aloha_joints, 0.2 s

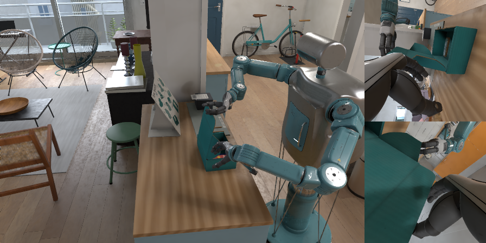R joints 104 36 -103 116 -9 -40 16, 594 -19 1141, 100 5 -6, -5 100 1, 62, tips 15 8 124, 18 85 125, 4 85 125. L joints 60 48 -42 86 109 -58 -96, 593 205 1013, 60 -31 -73, 22 95 -22, 63, tips 15 -8 124, 21 -86 125, 4 -86 125. Torso joints 298. Base. Camera 809 1114 1737, -7 -86 -50, -100 10 -2
[1.054, 0.844, -0.741, 1.508, 1.902, -1.020, -1.668, 0.65, 0.015, -0.008, 0.124, 0.021, -0.086, 0.125, 0.004, -0.086, 0.125, 1.810, 0.633, -1.799, 2.025, -0.157, -0.697, 0.287, 0.65, 0.015, 0.008, 0.124, 0.018, 0.085, 0.125, 0.004, 0.085, 0.125, 0.298, 0.000, 0.000, 0.000]

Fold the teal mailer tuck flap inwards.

[1.058, 0.836, -0.743, 1.495, 1.901, -1.024, -1.672, 0.65, 0.015, -0.008, 0.124, 0.022, -0.086, 0.125, 0.004, -0.086, 0.125, 1.754, 0.642, -1.809, 2.062, -0.207, -0.735, 0.283, 0.65, 0.015, 0.008, 0.124, 0.021, 0.085, 0.126, 0.004, 0.086, 0.125, 0.298, 0.000, 0.000, 0.000]
